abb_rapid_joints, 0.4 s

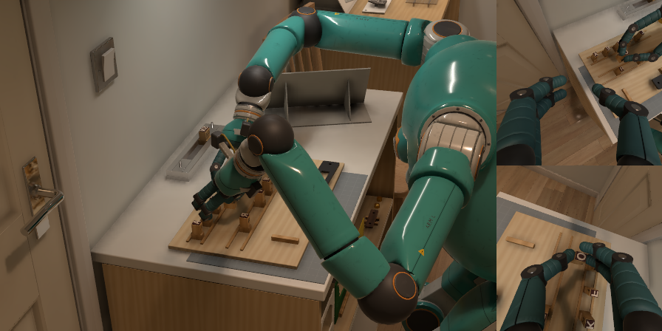R joints 121 35 -79 94 91 -43 71, 494 198 100, 10 68 -72, 94 16 29, 9, tips 0 -15 145, 12 8 145, -12 14 147. L joints 35 74 36 118 -87 96 -92, 472 369 180, 50 -36 -79, -58 -81 0, 38, tips 0 28 145, 12 -27 146, -12 -27 146. Torso joints 358. Base. Camera 119 1546 943, 21 -85 -49, -97 -22 -4
T_ROB_R: MoveAbsJ [120.6,35.5,-79.1,94.3,91.4,-42.9,70.8], vmax, fine, tool0;
T_ROB_R: g_MoveTo 8.8;
T_ROB_R: Set_thumb [0.0,-14.7,145.2];
T_ROB_R: Set_index [11.5,8.4,145.4];
T_ROB_R: Set_middle [-11.5,14.0,147.3];
T_ROB_L: MoveAbsJ [35.2,73.8,35.9,117.8,-87.2,96.3,-92.2], vmax, fine, tool0;
T_ROB_L: g_MoveTo 37.7;
T_ROB_L: Set_thumb [0.0,28.0,145.3];
T_ROB_L: Set_index [11.5,-26.8,146.3];
T_ROB_L: Set_middle [-11.5,-26.8,146.3];
Set_torso [358.1];
Set_base [0.0,0.0,0.0];

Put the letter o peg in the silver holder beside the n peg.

T_ROB_R: MoveAbsJ [115.6,47.5,-75.9,95.4,101.3,-46.8,54.6], vmax, fine, tool0;
T_ROB_R: g_MoveTo 0.0;
T_ROB_R: Set_thumb [0.0,-10.2,143.5];
T_ROB_R: Set_index [11.5,8.2,145.3];
T_ROB_R: Set_middle [-11.5,6.7,145.0];
T_ROB_L: MoveAbsJ [35.2,73.8,35.8,117.9,-87.2,96.2,-92.2], vmax, fine, tool0;
T_ROB_L: g_MoveTo 38.2;
T_ROB_L: Set_thumb [0.0,27.9,145.4];
T_ROB_L: Set_index [11.5,-26.8,146.1];
T_ROB_L: Set_middle [-11.5,-26.8,146.1];
Set_base [0.0,0.1,0.0];
